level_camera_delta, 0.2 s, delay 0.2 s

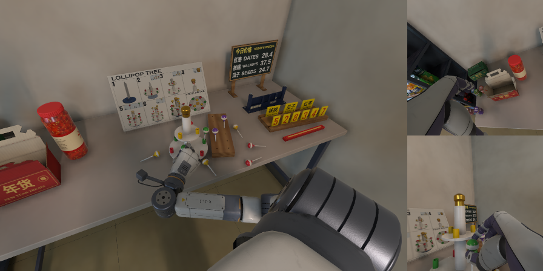R -72 519 511, -8 39 92, 64 -68 35, 11, tips 15 29 124, 15 65 125, 7 45 63, -10 42 56, -22 41 52. L -481 84 237, 0 100 0, 75 0 -66, 96, tips 15 12 123, 21 -106 124, 4 -106 125, -13 -107 122, -28 -104 102. Base. Head -48 42. Camera 631, 0 66 75, 100 0 0

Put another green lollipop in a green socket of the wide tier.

R501498496500500500502t500498500i500502500m500500500r500500500l501499501 L500500500 B500500500 E501500
